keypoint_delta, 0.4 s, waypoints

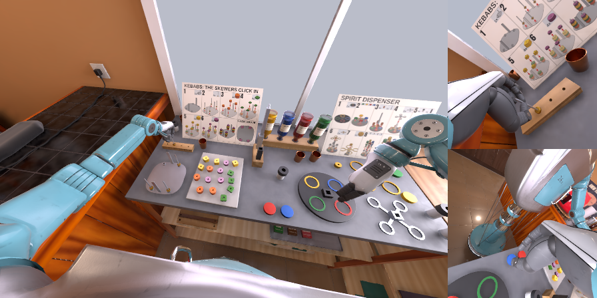R 356 418 185, 0 100 0, -89 0 -46, 10, tips 15 29 124, 16 65 125, 6 44 74. L -274 549 558, -2 100 9, -16 9 -98, 0, tips 18 -36 106, 19 -52 108, 6 -44 74. Base. Head 9 49. Camera 620, 0 75 66, 100 0 0

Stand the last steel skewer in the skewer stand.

R500500500504500502496500498t499500500i499500500m500500499 L501486500t503480487i504518486m500500495 E500500
